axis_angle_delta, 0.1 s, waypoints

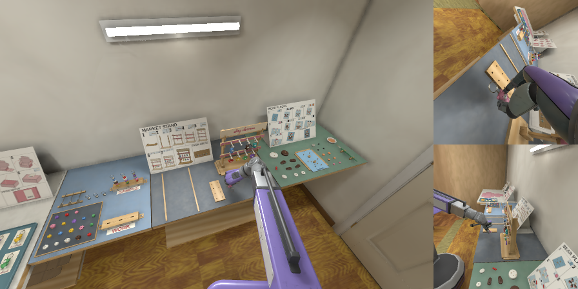R 627 110 50, 31 11 -94, -30 95 1, 0, tips 15 33 122, 16 63 122, 7 33 70, -8 29 64, -17 31 57. Base. Camera 56 173 877, 74 2 -67, 2 -100 0

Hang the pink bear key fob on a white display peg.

position: 2.3 -1.7 2.1; rotation: 0.31 0.17 -0.93 21.6; gripper: 0.0; thumb: 0.1 1.2 -0.4; index: 0.2 -1.2 -0.3; middle: 0.0 0.0 0.0; ring: 0.0 -0.1 0.1; little: 0.1 0.0 0.0
base: 0.0 0.0 0.0
